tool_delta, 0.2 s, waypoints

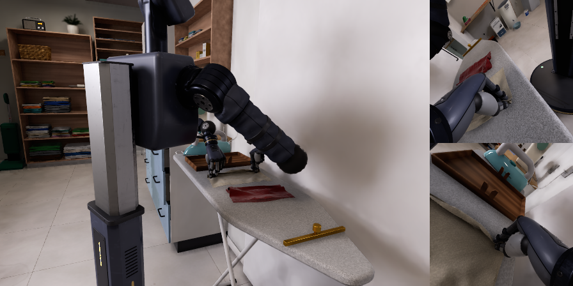R 207 393 1150, 0 100 0, -37 0 93, 0, tips 15 40 125, 25 49 125, 7 50 126, -10 40 60, -21 40 54. L -1 394 1062, 0 100 0, -36 0 93, 0, tips 15 -37 125, 22 -50 126, 4 -47 125, -10 -40 61, -21 -40 56. Base. Camera 1289, 1 23 97, 100 -3 0

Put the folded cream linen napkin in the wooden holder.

R499499498500500500500t502526489i495488495m497488493r500501498l500501499 L500500497500500499500t503473489i498512495m502509494r500500498l500500498 B500500500
